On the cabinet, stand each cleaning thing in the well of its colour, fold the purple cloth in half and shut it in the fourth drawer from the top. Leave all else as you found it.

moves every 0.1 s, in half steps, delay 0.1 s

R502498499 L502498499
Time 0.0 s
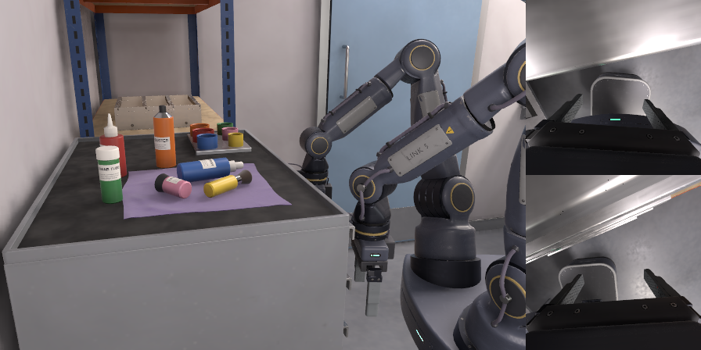C517 R531620518500600500504500600110e592514528 L547620439500600500504500600110e592510402

R502496499 L502496499
R502490499e500492500 L502492499e500492500
R500482500e498482499 L500484500e499482502
R500474500e498472499 L500474500e499472502
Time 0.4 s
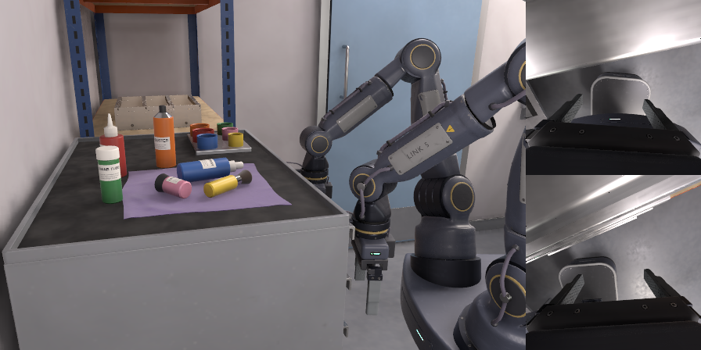C517 R531619518500600500504500600110e592513528 L547619439500600500504500600110e593510401

R502466499e498466501 L502466499e498466501
R502458499e500460500 L502458499e500460500
R502450499e502456501 L502450499e503456497
R502444499e507456502 L502444499e506456492
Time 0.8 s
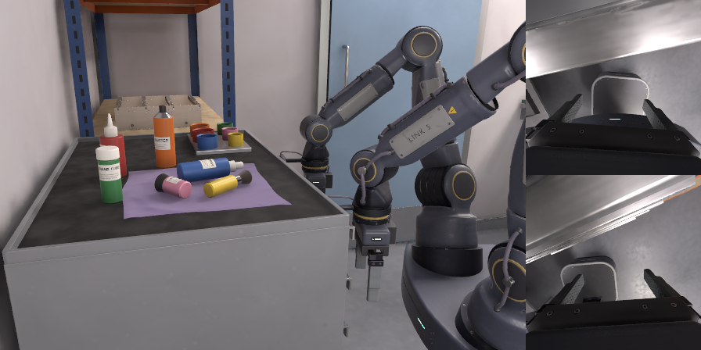C517 R531611518500600500504500600110e592506528 L547611439500600500504500600110e593503401

R502450499e504458501 L501450498e503458495
R502456499e500458500 L501456498e500458500
R501458498e498458501 L502458499e500458500
R502458499e498458501 L502458499e498458501
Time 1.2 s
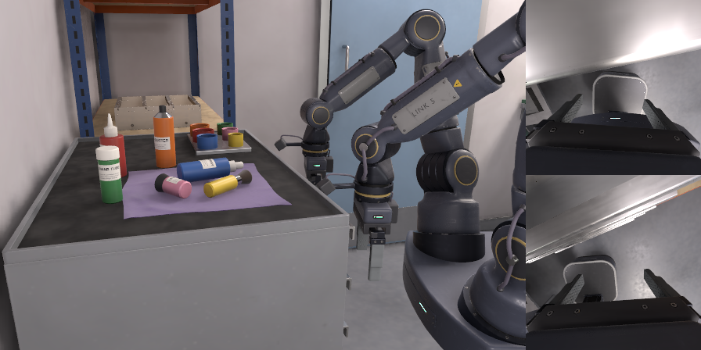C517 R531601518500600500504500600110e593497528 L547601439500600500504500600110e593494400

R502456499e499456498 L502456499e498456501
R502456499e499456498 L502456499e501456502
R502454499e500456500 L502454499e500456500
R502456499e500456500 L502456499e498456501
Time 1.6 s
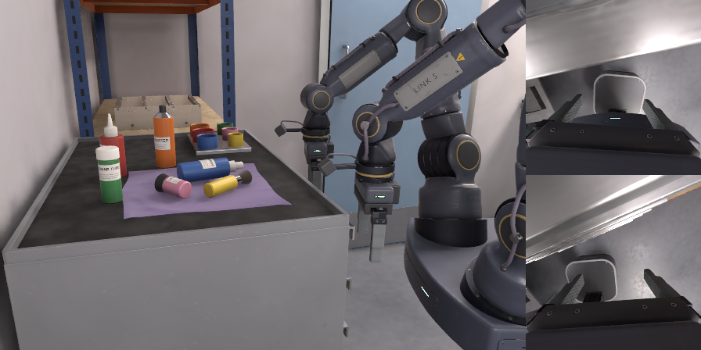C517 R531592518500600500504500600110e593488528 L547592439500600500504500600110e593485400

R502454499e500456500 L502456499e500456500
R502456499e498458501 L502458499e499456502
R502456499e500458500 L502456499e500458500
R502456499e500458500 L502456499e500458500
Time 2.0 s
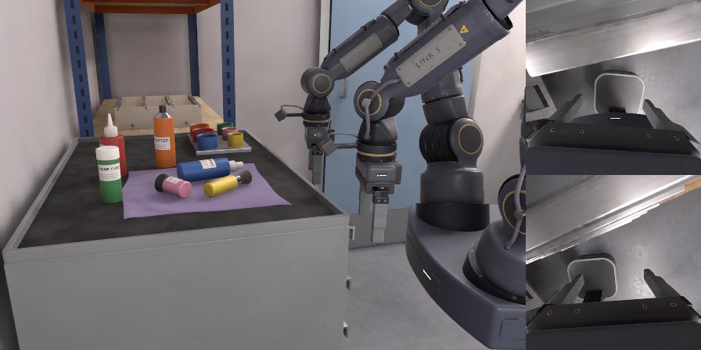C517 R531583518500600500504500600110e593479528 L547583439500600500504500600110e593475400

R501458498e498458499 L502458499e501458502
R502458499e498458501 L502458499e501458502
R502458499e498458501 L502458499e498458501
R502456499e500458500 L502456499e500458500
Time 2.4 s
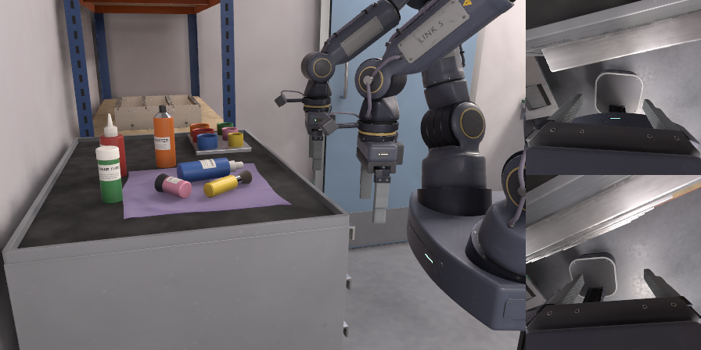C517 R531573518500600500504500600110e593468528 L547573439500600500504500600110e593464400

R502454499e500458500 L502456499e500458500
R502456499e500458500 L502456499e500458500
R502458499e499458498 L501458498e500458500
R501460498e498458499 L501460498e498458501
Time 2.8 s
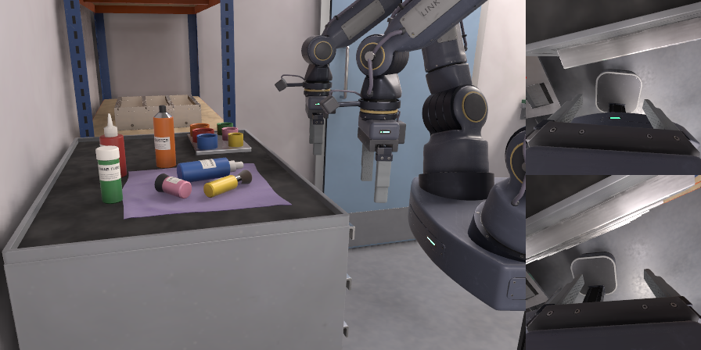C517 R531565518500600500504500600110e593461529 L547565439500600500504500600110e593457400

R501458498e500458500 L502458499e498458501
R502456499e500458500 L502458499e500458500
R502456499e500458500 L502458499e500458500
R502456499e500456500 L502456499e500456500
